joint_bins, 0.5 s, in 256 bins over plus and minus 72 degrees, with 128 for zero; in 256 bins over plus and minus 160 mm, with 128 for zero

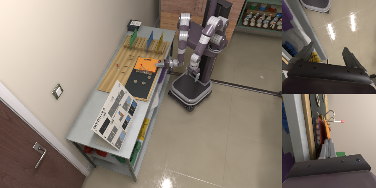R joints -39 54 48 76 79 -85 83, 484 -125 47, 77 -63 -9, 12 0 99, 1. L joints 7 10 38 99 0 33 -7, 403 230 113, 0 0 -100, 0 100 0, 94. Torso joints 685. Base. Camera 1416 864 1482, -34 -47 -81, -75 65 -6

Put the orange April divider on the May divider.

128 128 128 128 128 128 128 26 128 128 128 128 128 128 128 255 128 128 128 128
